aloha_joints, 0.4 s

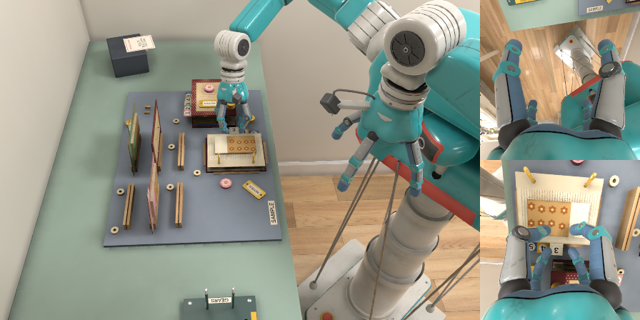R joints -50 80 28 123 94 -58 87, 248 -477 72, 23 30 -93, 22 -94 -25, 43, tips 0 -27 123, 28 0 123, 0 29 123, -29 0 123. L joints 117 25 -64 83 -64 103 -1, 352 -35 397, 0 0 -100, 0 -100 0, 126, tips 0 73 123, 73 0 123, 0 -73 123, -73 0 123. Torso joints 444. Base. Camera 802 144 883, -45 -48 -75, -75 66 3
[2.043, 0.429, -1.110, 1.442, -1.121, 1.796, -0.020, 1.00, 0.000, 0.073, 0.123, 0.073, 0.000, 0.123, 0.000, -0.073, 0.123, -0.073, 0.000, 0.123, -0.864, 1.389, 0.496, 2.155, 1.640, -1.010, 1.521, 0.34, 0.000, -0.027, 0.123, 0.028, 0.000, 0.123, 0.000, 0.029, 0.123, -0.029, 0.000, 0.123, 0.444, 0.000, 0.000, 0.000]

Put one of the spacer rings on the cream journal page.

[2.048, 0.430, -1.110, 1.440, -1.118, 1.797, -0.020, 1.00, 0.000, 0.073, 0.123, 0.073, 0.000, 0.123, 0.000, -0.073, 0.123, -0.073, 0.000, 0.123, -0.493, 1.605, 0.189, 2.071, 1.707, -1.079, 1.151, 0.14, 0.000, -0.020, 0.122, 0.018, 0.000, 0.122, 0.000, 0.020, 0.122, -0.019, 0.000, 0.122, 0.443, 0.000, 0.000, 0.000]
